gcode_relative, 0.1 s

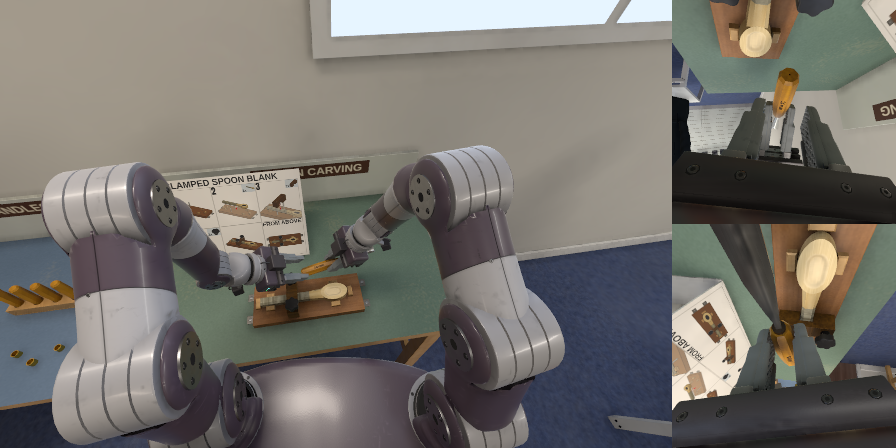R 405 11 163, 5 49 -87, -93 -29 -22, 23. L 374 94 188, 38 -67 -63, 92 29 26, 39. Base. Head 0 50. Camera 19 1 791, 64 0 -77, 0 -100 0

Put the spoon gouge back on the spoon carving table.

T1 G91 G1 X7.8 Y-1.7 Z-1.0 A0.0 B0.0 C-2.5 S0.2
T2 G91 G1 X-1.0 Y3.0 Z6.0
